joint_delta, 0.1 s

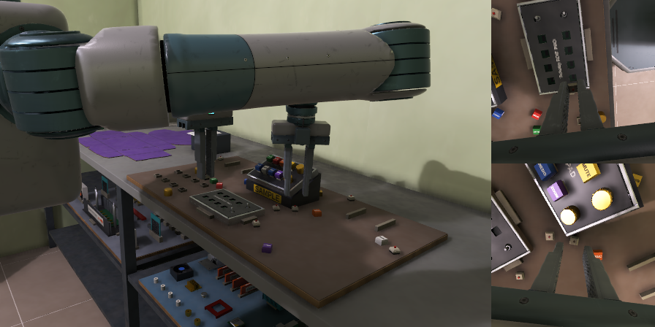R joints 96 28 -101 99 -86 80 17, 613 -106 72, 0 1 -100, 80 -60 0, 32. L joints 89 26 -88 124 90 -92 8, 463 60 97, 0 0 -100, -100 0 0, 15. Torso joints 656. Base. Camera -46 -742 397, 60 75 -28, 79 -61 3

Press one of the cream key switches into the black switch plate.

R498498499497499499504500 L487501491501483506499493 B500500500
